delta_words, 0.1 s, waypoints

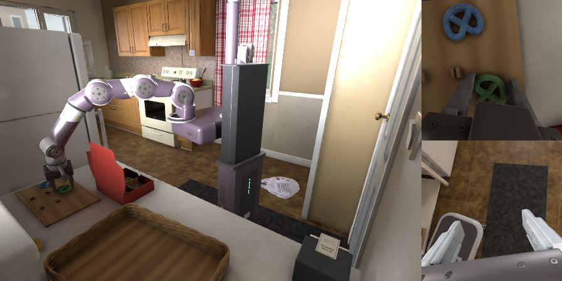R 108 438 1484, -50 85 17, 31 -1 95, 94. L -643 534 846, -21 93 30, 81 0 58, 54. Base. Camera 566, 0 36 93, 100 -1 0

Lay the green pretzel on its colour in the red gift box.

R right 1 tipaway 0 L up 52 away 26 tipnear 4 ccw 8 tipright 4 close 3 B500500500
